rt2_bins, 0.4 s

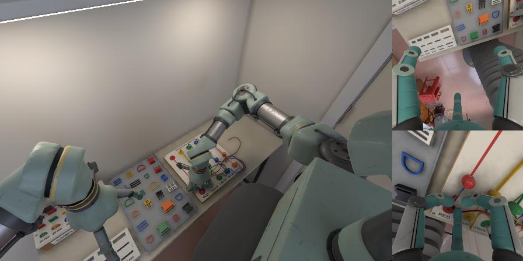R 380 -147 783, 0 0 -100, -22 -98 0, 15, tips 0 -16 133, 14 8 133, -13 8 132. L 405 172 1070, 0 0 -100, 0 -100 0, 142, tips 0 82 147, 71 -41 147, -71 -41 147. Base. Camera 159 149 1537, 43 -54 -73, -78 -62 -1

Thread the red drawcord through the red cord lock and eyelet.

0 140 123 125 128 128 129 227 128 128 128 128 128 128 128 128 128 128 128 128 128 128 128 0 128 128 128 128 128 128 128 128 128 128 128 128
